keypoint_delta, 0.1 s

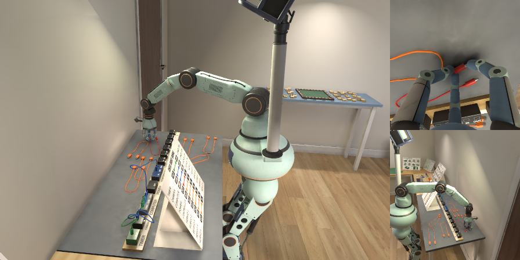R -260 826 1683, -1 100 7, 75 -4 66, 22, tips 0 -11 147, 31 18 147, -9 5 147. Base. Camera 843, 2 41 91, 100 -4 0

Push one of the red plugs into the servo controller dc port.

R501500498501500507495500501t500501499i500500499m501499499
